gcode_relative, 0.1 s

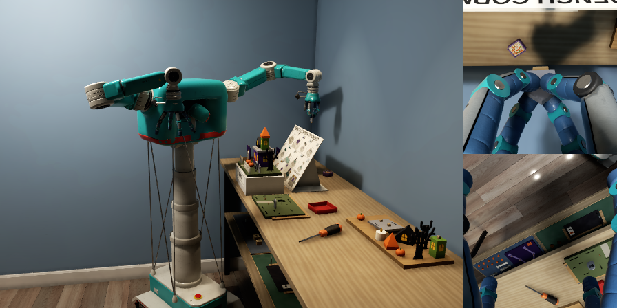R 381 -297 364, 0 1 -100, 29 96 1, 126, tips 0 -73 123, 72 0 123, 0 72 123, -72 0 123. L 325 631 334, -1 1 -100, -97 -24 1, 5, tips 0 9 122, 9 0 122, 0 -8 122, -8 0 122. Base. Camera 1764 -1191 658, -74 63 -23, 65 76 0

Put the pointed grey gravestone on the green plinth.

T2 G91 G1 X6.4 Y-12.3 Z1.8 A0.0 B0.0 C0.0 S0.0
